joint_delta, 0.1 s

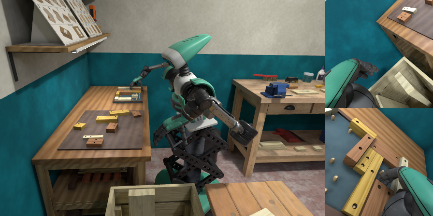R joints 71 113 -87 68 145 -47 -58, 291 -752 37, 0 1 -100, 99 -14 -1, 89, tips 15 -5 124, 24 99 126, 6 99 126, -10 40 63, -22 39 56. L joints 138 128 -86 120 103 -94 -21, 294 494 200, 1 0 -100, -95 31 -2, 96, tips 15 12 123, 21 -106 124, 4 -106 125, -13 -107 122, -28 -104 102. Torso joints 170. Base. Camera 506 1199 649, -22 -90 -38, -97 23 3

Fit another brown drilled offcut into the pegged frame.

R493508520504489489512501t500500500i500500500m500500500r500500502l500500502 B500500500
